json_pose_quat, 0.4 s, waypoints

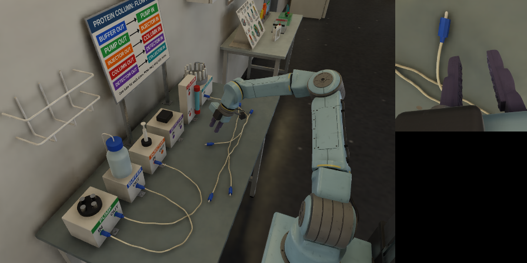R 493 -378 66, 32 23 -92, 80 -59 13, 27. Base. Camera 192 491 821, 31 -70 -64, -92 -39 -2
{"arm": {"position": [0.493, -0.378, 0.066], "rotation": [0.031, -0.869, -0.452, -0.201], "gripper": 0.027}, "base": [0.000, 0.000, 0.000]}

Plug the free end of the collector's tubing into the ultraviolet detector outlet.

{"arm": {"position": [0.496, -0.370, 0.053], "rotation": [0.054, -0.791, -0.574, -0.205]}}
